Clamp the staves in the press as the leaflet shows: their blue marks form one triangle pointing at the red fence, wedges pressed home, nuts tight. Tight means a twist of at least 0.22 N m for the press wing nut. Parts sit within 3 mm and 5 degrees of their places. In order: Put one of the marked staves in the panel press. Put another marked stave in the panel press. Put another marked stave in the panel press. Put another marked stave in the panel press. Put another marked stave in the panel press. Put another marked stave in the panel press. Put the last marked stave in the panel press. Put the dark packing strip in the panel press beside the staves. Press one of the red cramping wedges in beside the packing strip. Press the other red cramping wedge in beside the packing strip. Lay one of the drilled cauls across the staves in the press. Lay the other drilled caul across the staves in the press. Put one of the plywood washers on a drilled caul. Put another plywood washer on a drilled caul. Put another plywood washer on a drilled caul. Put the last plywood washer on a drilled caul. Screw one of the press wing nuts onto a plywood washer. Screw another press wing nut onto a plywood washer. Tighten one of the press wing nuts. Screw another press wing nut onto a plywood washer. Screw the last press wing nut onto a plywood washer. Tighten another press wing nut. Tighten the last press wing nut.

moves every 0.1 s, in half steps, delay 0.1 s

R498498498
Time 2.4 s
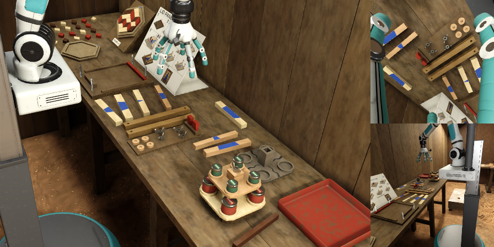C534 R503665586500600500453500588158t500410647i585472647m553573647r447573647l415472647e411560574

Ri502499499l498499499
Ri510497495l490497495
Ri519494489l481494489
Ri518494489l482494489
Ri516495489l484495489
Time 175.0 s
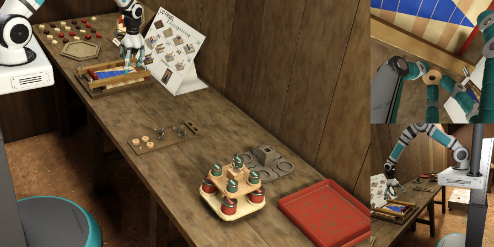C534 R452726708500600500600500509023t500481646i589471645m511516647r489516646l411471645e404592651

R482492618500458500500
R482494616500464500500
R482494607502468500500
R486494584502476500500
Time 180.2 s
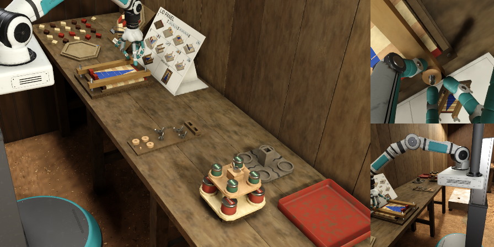C534 R446736747499600501586501551034t500475647i612463630m515520647r485521646l390465632e402621671

R502440457500504500500
R505444420500508500500l497499497
R507466393500514500500
R509492378500520500500
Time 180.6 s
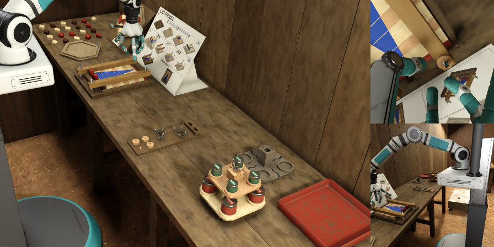C534 R447725736499600501588500547037t500473647i612463629m516521647r485521646l389464631e402602662

R508508372500526500500
R508508372500530500500
R508508374498532500500
R508508376498534500500
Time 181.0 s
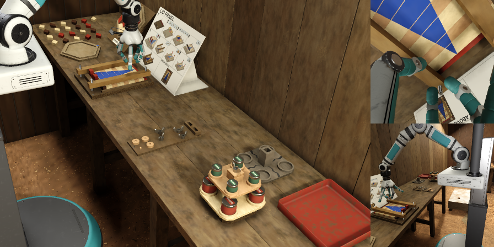C534 R449726712499600502595500532037t500473647i612463629m516521647r485521646l388464630e403592653

R508508376498536500500
R508506376498538500500
R509506378500538500500
R507508378500538500500
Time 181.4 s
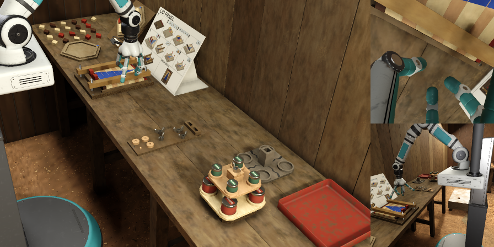C534 R451728682499600501600501502037t500473647i612463629m516521647r485521646l388464630e407583639

R507508378498540500500
R509508378498540498500
R509508378498538498500
R507508378498538500500
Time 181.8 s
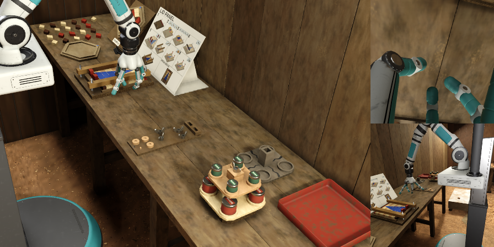C534 R453730660500600501597500476037t500473647i612463629m516521647r485521646l388464630e409580630

R507508378498538500500
R509508378498538500500
R508508376498536500500
R508508376500534498500
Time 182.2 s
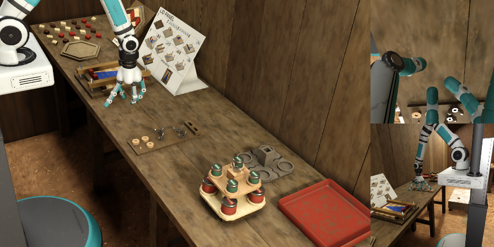C534 R455732634500600501586501449037t500473647i612463629m516521647r485521646l388464630e413578617

R508508376498532498500
R508508376498530500500
R507508378498526500500
R508508386498522500500
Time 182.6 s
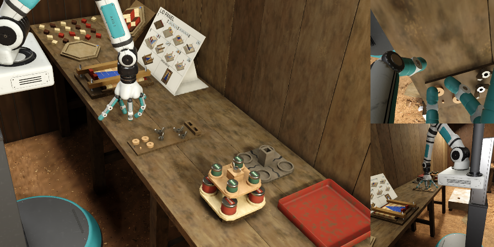C534 R457735604500600501569501428037t500473647i612463629m516521647r485521646l388464630e417578599

R507506411498514500500
R505504440498508500500
R500500469498504498500
hold
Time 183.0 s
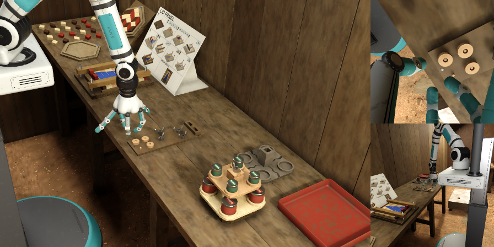C534 R458736588500600501562501422037t500473647i612463629m516521647r485521646l388464630e418580592

R498498500
R500500502500500500500
R500500500
hold
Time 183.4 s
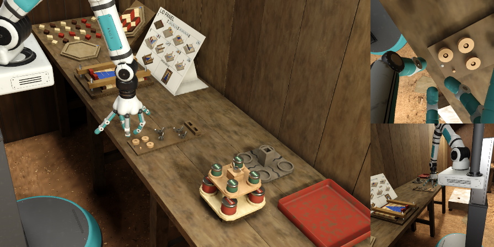C534 R458736587500600500562500421037t500473647i612463629m516521647r485521646l388464630e418580591

hold
hold
R498498500
R496498503
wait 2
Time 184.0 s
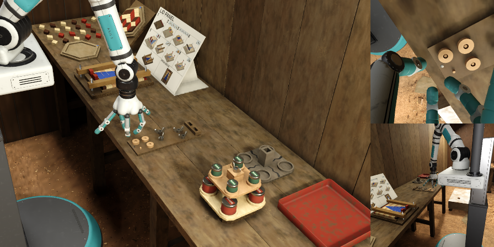C534 R458736587500600500562500421037t500473647i612463629m516521647r485521646l388464630e418580591

hold
R513516504
R526536509
R528548509
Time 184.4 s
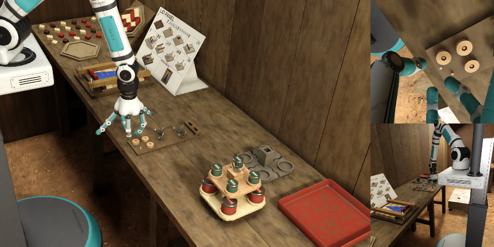C534 R460738588500600500562500421037t500473647i612463629m516521647r485521646l388464630e419581591

R522550506
R511542504
R505530503
R500516500
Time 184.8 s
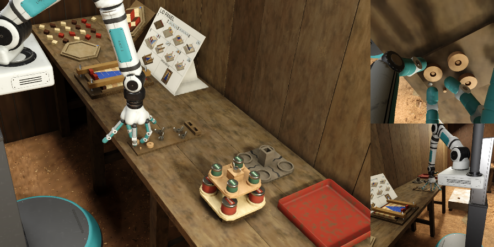C534 R464748589500600500562500421037t500473647i612463629m516521647r485521646l388464630e428590592

hold
hold
Rm499499500r501499500l499499499
Rm497496500r503496500
hold
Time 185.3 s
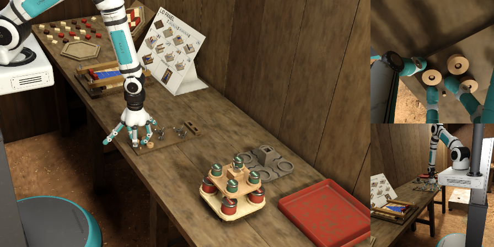C534 R465750589501600500562500421036t500473647i612463629m515521647r485521646l388464630e429591592

Rm497496500r503496500
Rm497496500r503496500
Rm497496500r503496500
Rm497496500r503496500
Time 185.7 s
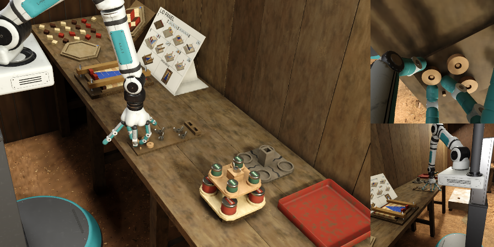C534 R465750589501600500562500421029t500473647i612463629m512516647r488516647l387463629e429591592

Rm497496500r503496500
Rt500502499m499499499r500499499
Rt500506498i499501501m498497498r502498498l501501501
R494498501t500507497i496502504m496496497r503496497l504502503
R493476505t500507497i494502505m496495497r504495497l506502506
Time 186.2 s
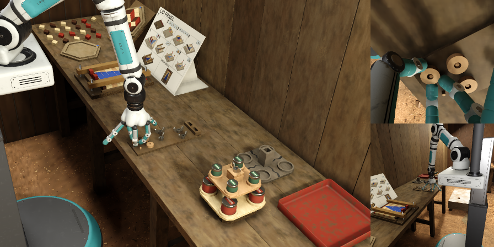C534 R465750589501600500562500421023t500476646i612464630m510514646r490514646l388464630e429591592

R487452515500498500500t500506497i494502505m495494496r504494496l506502505
R473434540500492500500t500504498i494502505l506502505
R459430563500486500500i494502505l506502505
R449440581500482500500t500494503i507498494m503504503r498504503l493498494
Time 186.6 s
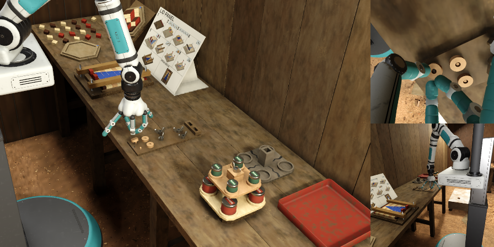C534 R460737597501600500566499425010t500482643i604466637m507509643r493509643l396466637e420581597

R462468556500486500500t500497504m501501504r500502504l491497492
R486490521m500501503
Rt500502501m498498501r502498501
Rt500505500m496496500r503496500
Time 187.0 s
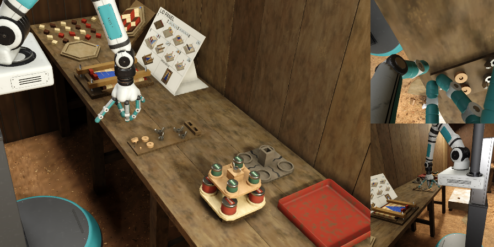C534 R455733605501600500570499429016t500479646i612464630m508511647r492511647l388464630e415577602

Rt500505500m497495500r503495500
R498500498t500505500m496495500r504495499
R498498498t500505500m495494501r505494501
Rt500505500r505495501
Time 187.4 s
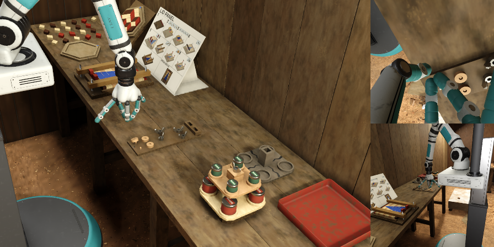C534 R455734604501600500570499429006t500485646i612464629m506506648r493507648l387463629e415577602

Rt500502500m497499500r503498501
R502492487t500497500m502505495r497507496
R507486472t500493500m505510496r496509497
R511486453t500490500m507514497r494512497
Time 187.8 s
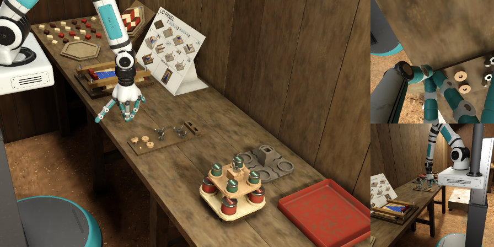C534 R456732603501600500570499429005t500486646i612464629m507505648r493506648l387463629e415577601

R515492442t500489500m508514500r492513499
R514496446t500490500m507511501r493511500
R510498457500498500500t500494500
R504498477
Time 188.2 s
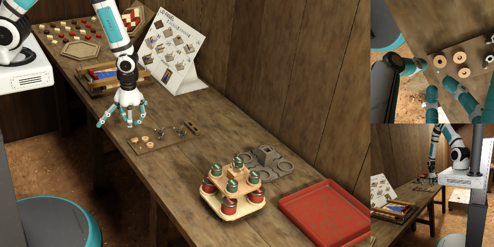C534 R459731592501600500570500429035t500474646i612464629m515520647r485520646l387463629e414576595

R500500492
hold
hold
R494480509
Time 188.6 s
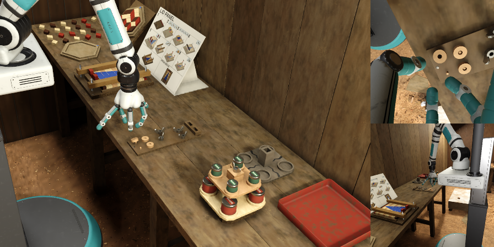C534 R459731590500600500571500430040t500472646i612464629m516522647r484523647l387463629e415577593

R487464519
R482462524
R482470524
R489482516
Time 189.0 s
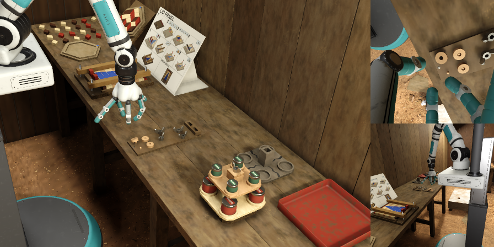C534 R457725594501600500571499430040t500472646i612464629m516522647r484523647l387463629e410573595

R495492505500500502500
hold
hold
R509506494500484500500t500501500m499499500r501499500
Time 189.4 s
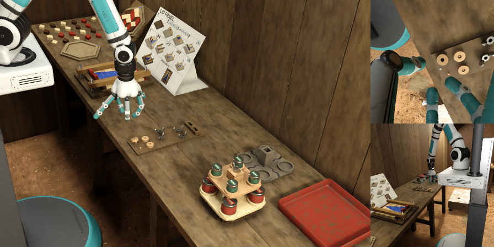C534 R456724595500600500571500430040t500472646i612464629m516522647r484523647l387463629e407571596

R521512492500466500500
R529516490500442500500
R532520488500424500500
R534520485500412500500
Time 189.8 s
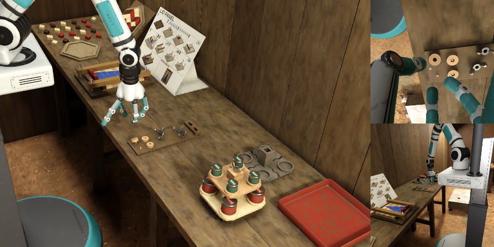C534 R461726594500600500590500456038t500473646i612464629m515522647r484522647l387463629e411574596

R534520487500406498500
R532518488500404498500
R532518488500404500500
R534520487500408500500
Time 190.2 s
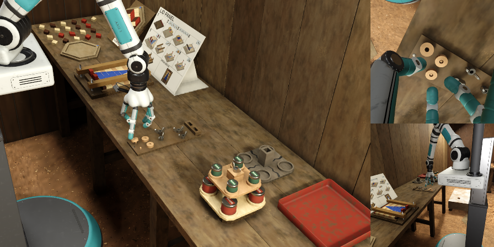C534 R468731591500600500597500523037t500473646i612464629m515522647r484522647l387463629e418579594

R534520487500418500500
R528516488500438500500
R521512492500458498500
R511506496500478498500
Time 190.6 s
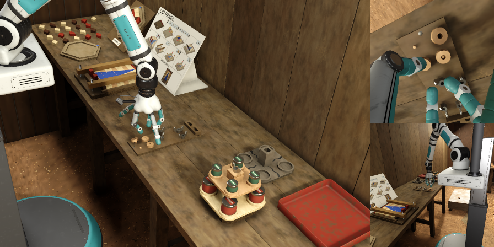C534 R475735589499600500571500570037t500473646i612464629m515522647r484522647l387463629e423585593

hold
hold
hold
R490516512
R482536524
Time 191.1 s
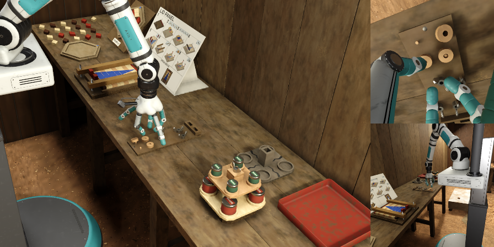C534 R477736589500600500567500574037t500473646i612464629m515522647r484522647l387463629e425586593

R481548526
R486550521
R490542512
R495530505
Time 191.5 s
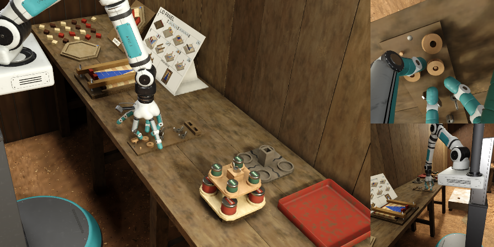C534 R473745593500600500567500574037t500473646i612464629m515522647r484522647l387463629e429591595

R498514500
hold
R498500498
hold
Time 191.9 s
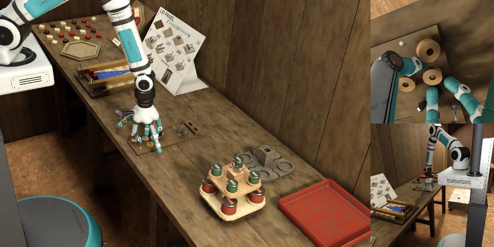C534 R473750594500600500567500574037t500473646i612464629m515521647r485522647l387463629e431594595

Rt500501500m499498500r501498500
Rt500505500m497495500r503495500
hold
Rt500505500m497495500r503495500
Rt500505500m496495500r504495500
Rt500505500
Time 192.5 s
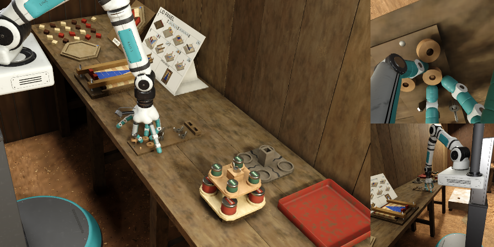C534 R473749594500600500567500574026t500479646i612464629m512516647r488517647l387463629e431594595

Rt500499500
Rt500503498i499500501m497497498r502497498l501500501
Rt500507496i497501503m496495496r504495496l504501504
Rt500510495i494502505m495494495r505494495l506502505
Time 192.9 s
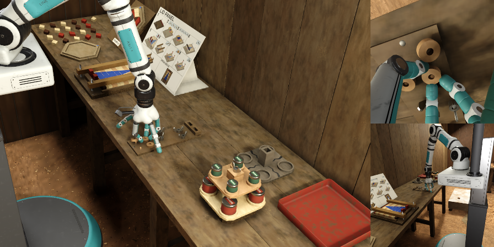C534 R473749594500600500567500574023t500479647i612464630m511515647r489515647l387463629e431594595

R498496500i494502505l506502505
R495476505i494502505l506502505
R489452514i494502505l506502505
R471432538i494502504l506502505
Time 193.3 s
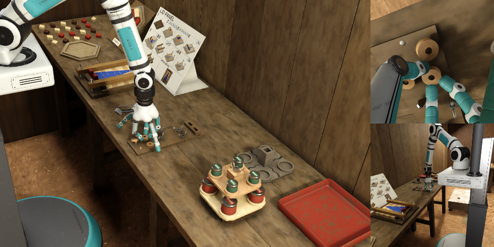C534 R472746595500600500567500574021t500480646i605466635m511514646r489514646l394466635e430592596

R450426567500502500500i494502504l506502504
R436438588500506500500i493502504l506502504
R428454600500506502500i493502504m496494497l505502503
R423470605500506502500i493502504l505502503
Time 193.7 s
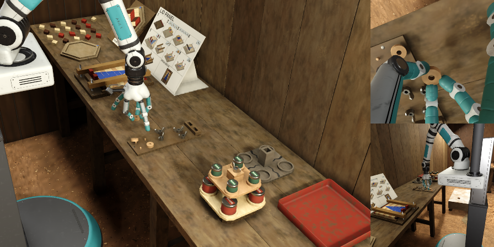C534 R462733610501600499569500572021t500480646i598468640m511514646r489514646l402468641e418580603

R423478607502508500500i494502503l504501502
R421484607502510500500i494502503l504501502
R421488607502510502500i496501502l504501502
R422492609502510502500
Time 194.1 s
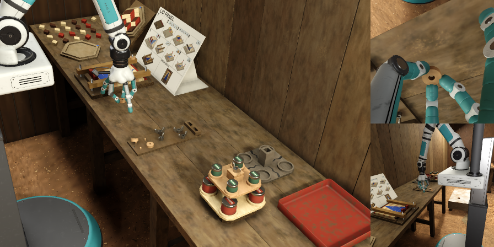C534 R445728633501600499573500568021t500480646i590471644m511514646r489515646l406470643e407573616

R422494609502510502500l503501501
R421494607502510502500
R423494607502510502500
R424492609502510502500
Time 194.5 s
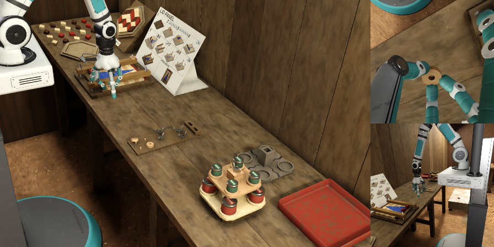C534 R428727657500600499578500562021t500480646i589471645m511514646r489515646l410471645e397572628

R422492609502508502500l501500501
R422492609502508500500
R424494609502510500500
R422494609502508502500
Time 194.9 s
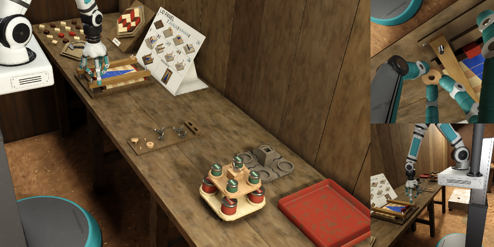C534 R412726680501600499582499557021t500480646i589471645m511514646r489515646l411471645e387572639

R422492609502508502500
R425492604500506502500
R431494597500506502500
R446496576502504502500
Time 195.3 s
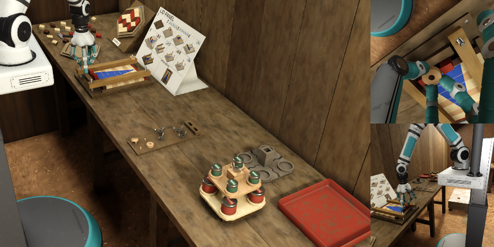C534 R395724703501600499585500553021t500480646i589471645m511514646r489515646l411471646e378576649

R461496552502502502500
R481496526
hold
R500498498
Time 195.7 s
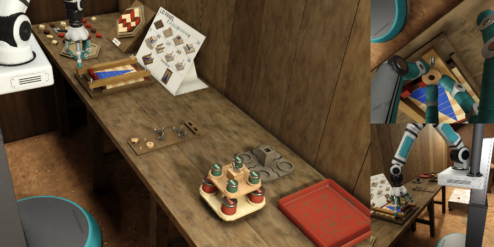C534 R388724713500600500586500551021t500480646i589471645m511514646r489515646l411471646e373579654

hold
hold
Rr504495498
hold
R501498496
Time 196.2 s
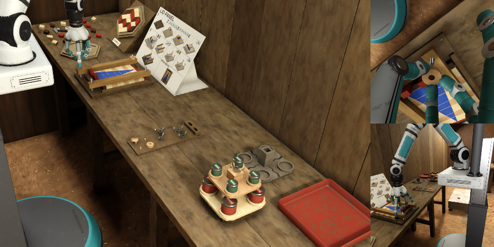C534 R388724713500600500586500551021t500480646i589471645m511514646r489515646l411471646e373579654

hold
hold
hold
R500518498498500498500r504494496
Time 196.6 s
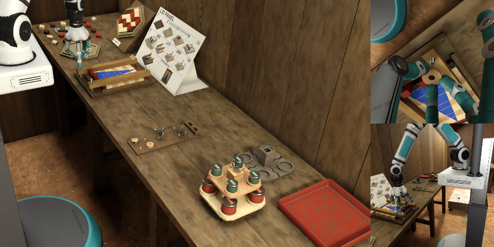C534 R389724713500600500586500551022t500481646i589471645m511514647r489515647l411471646e374579654

R500538500497500494500
R500538500497500496500
R500526498
R500512498
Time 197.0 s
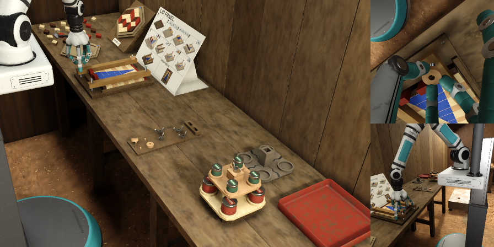C534 R389731713502600498586500551021t500481646i589471645m511514646r489515646l411471646e374584659

hold
hold
hold
R499508496502500502500
R501520496503500506500
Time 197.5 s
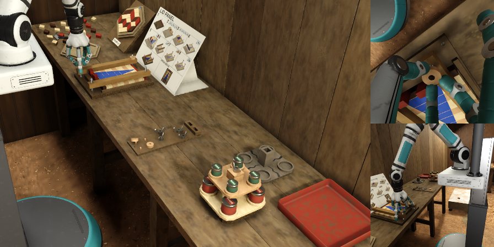C534 R389732713502600498586499551021t500481646i589471645m511514646r489515646l411471646e374584660

R502522498
R500516498
hold
R499500496
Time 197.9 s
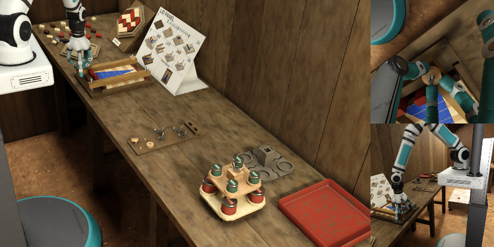C534 R389736713499600499586501551021t500481646i589471645m511514646r489515646l411471646e376587662

hold
hold
Rt500506497m496496498r503496498
Rt500502499m499499499r501499499
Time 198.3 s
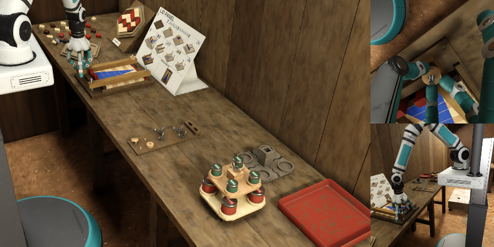C534 R389737713499600499586501551021t500481646i589471645m511514646r489515646l411471646e376587662

Rt500499500m501500500r500501500
Rm501500500
Rt500499500m501501500r500501500
Rt500499500r499501500
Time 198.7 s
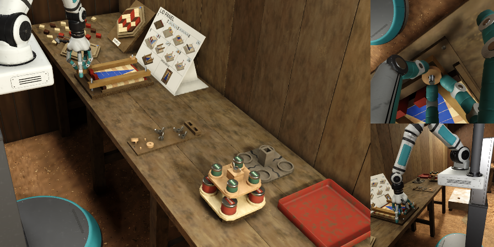C534 R389737713499600499586501551025t500479646i589471645m512516647r488516647l411471646e376587662

Rt500497500m502503500r498502500
Rt500497500r498503500
Ri510497495m502503500r498503500l490497495
Ri516495491m501503500l484495490
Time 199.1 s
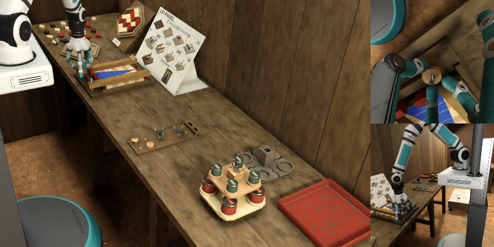C534 R389737713499600499586501551030t500476646i589471645m514518647r487518647l411471645e376587662

Ri518494489l484495489
Ri512496491l487496490
Ri509497493l490497492
Ri506498495
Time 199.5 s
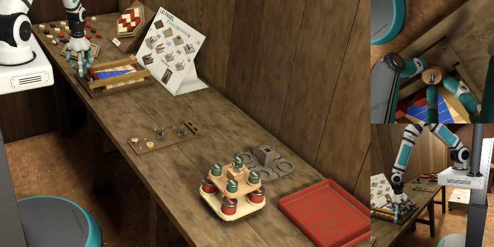C534 R389737713499600499586501551033t500476646i607465634m515520647r486520647l393465634e376587662

Rl496499497
R499496496t500498500m501501500r499502500
R506478489
R515458475
